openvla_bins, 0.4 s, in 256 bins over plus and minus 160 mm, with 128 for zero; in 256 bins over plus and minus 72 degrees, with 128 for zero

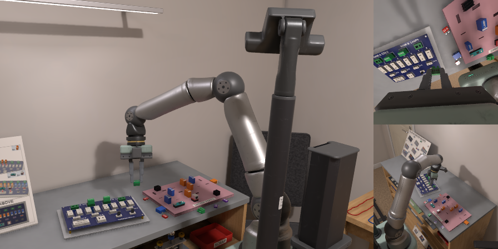R -179 194 1231, 2 100 -3, 98 -1 20, 21. Base. Camera 625, 4 -97 -25

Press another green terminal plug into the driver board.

88 128 153 91 110 111 0 128 128 128
